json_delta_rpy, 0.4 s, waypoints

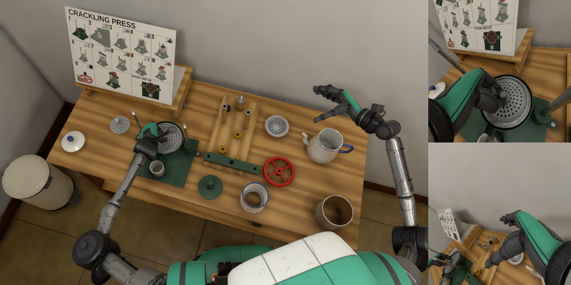R 590 -217 323, 16 89 -43, 98 -18 1, 96, tips 15 -12 123, 21 106 124, 4 106 125, -13 107 122, -28 104 102. L 600 316 105, 14 -31 -94, -90 -44 1, 3, tips 15 -32 124, 16 -57 126, 6 -44 64, -10 -41 57, -22 -41 52. Base. Camera 92 147 1202, 39 -2 -92, -5 -100 0

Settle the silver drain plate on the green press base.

{"right": {"position": {"x": -0.6, "y": -0.5, "z": 0.3}}, "left": {"position": {"x": -0.8, "y": 0.2, "z": 14.7}, "grip": 0.00, "thumb": {"thumb_x": 2.8, "thumb_y": -22.1, "thumb_z": -9.1}, "index": {"index_x": 3.5, "index_y": 22.0, "index_z": -10.1}, "middle": {"middle_x": 0.0, "middle_y": -1.0, "middle_z": -1.2}, "ring": {"ring_x": 0.0, "ring_y": -2.2, "ring_z": -1.3}, "little": {"little_x": 0.2, "little_y": -0.4, "little_z": -0.8}}, "base": {"forward": 0.0, "left": -0.1, "turn_left": 0.0}}
